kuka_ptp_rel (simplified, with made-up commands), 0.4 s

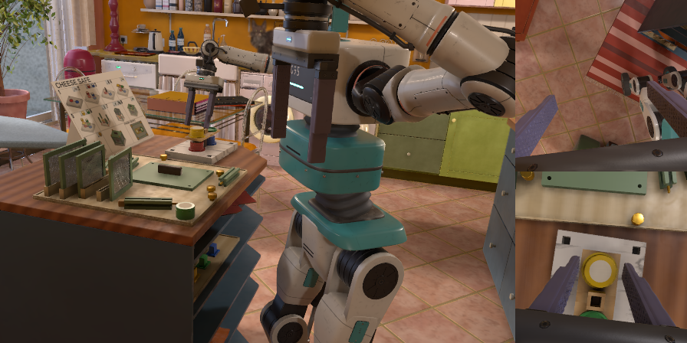R joints 108 122 -97 103 -79 93 -66, 243 -563 981, 23 25 -94, 76 -65 1, 61. L joints 150 76 -114 116 -62 115 -137, 310 369 1170, 0 0 -100, 0 -100 0, 128. Torso joints 394. Base. Camera 618 1008 1356, -34 -88 -32, -94 34 5

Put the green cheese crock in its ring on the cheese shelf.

R: PTP_REL {A1 -0.61, A2 -1.09, A3 3.49, A4 10.64, A5 0.17, A6 0.62, A7 17.09}
L: PTP_REL {A1 0.00, A2 -0.10, A3 0.01, A4 -0.06, A5 0.05, A6 0.00, A7 0.03}
